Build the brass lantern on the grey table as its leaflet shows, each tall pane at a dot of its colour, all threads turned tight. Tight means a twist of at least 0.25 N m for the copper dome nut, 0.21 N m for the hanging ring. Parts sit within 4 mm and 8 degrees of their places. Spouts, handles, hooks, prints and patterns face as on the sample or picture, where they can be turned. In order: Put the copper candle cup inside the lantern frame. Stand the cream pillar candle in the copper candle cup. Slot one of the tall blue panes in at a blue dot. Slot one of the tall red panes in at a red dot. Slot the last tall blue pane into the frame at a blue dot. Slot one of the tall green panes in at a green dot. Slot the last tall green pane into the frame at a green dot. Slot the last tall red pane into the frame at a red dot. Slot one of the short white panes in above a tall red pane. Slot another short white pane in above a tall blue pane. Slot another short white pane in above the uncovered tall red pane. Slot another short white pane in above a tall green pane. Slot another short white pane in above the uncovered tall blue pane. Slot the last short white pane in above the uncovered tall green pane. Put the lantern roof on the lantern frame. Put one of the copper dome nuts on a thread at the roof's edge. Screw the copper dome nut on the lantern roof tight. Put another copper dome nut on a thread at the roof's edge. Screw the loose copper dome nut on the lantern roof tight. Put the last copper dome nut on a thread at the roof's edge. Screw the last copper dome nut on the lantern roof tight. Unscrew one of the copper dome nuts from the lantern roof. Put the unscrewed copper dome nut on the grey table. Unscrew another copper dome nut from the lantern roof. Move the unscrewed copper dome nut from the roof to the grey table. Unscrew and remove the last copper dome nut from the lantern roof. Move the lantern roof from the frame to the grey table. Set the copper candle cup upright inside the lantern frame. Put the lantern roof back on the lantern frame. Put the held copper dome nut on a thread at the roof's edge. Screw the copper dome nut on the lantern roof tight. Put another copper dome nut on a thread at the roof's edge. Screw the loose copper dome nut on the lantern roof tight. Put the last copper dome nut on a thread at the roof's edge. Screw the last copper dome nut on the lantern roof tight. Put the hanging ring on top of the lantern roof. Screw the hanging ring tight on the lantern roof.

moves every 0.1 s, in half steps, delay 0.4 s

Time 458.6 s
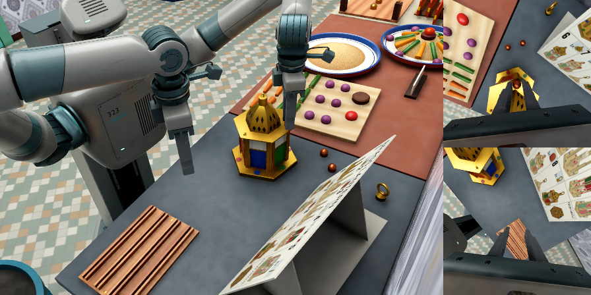C542 R470640396500600500524500403042e391568365 L532662453500600500485500401027e541594537

L498498501500548500500e507512496
L498498501500460500489
L498498501500392500500e485470504
L496498501500362500500
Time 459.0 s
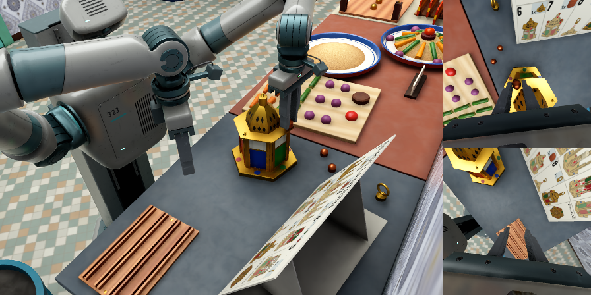C542 R470640396500600500524500403042e391568365 L532662453500600500421500439027e544600537

L496498501500354500500
L496498501500354500494e477462500
L496498499500354500500
L496498499500368500500
